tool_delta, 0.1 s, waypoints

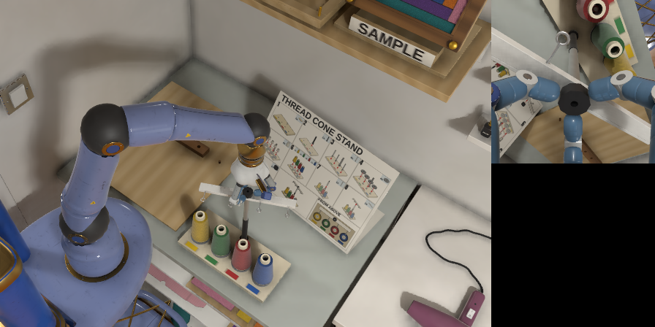R 55 1173 770, 0 100 -1, -100 0 10, 29, tips 0 -22 133, 20 12 132, -20 12 132. Base. Camera 1439, 3 80 59, 100 -4 0

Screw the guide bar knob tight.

R500500501500500501492t500503500i496498500m504498500 B500500500
